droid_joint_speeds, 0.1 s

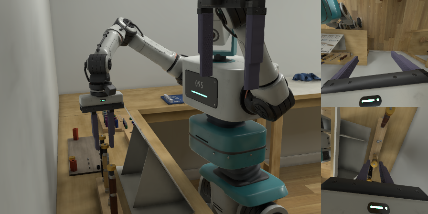R joints 127 14 -122 89 128 -73 153, 464 -60 206, 0 0 -100, 100 -7 0, 35. L joints 150 4 112 46 29 115 128, 383 485 508, 0 0 -100, 0 100 0, 128. Torso joints 388. Base. Camera 770 1033 635, -41 -87 -27, -90 43 -2

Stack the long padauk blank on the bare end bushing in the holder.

[0.12, 0.09, 0.11, -0.04, 0.06, -0.21, -0.13, 0.73, 0.00, -0.01, 0.00, 0.01, 0.00, 0.00, 0.00, 0.00, 0.000, 0.000, 0.000, 0.00]
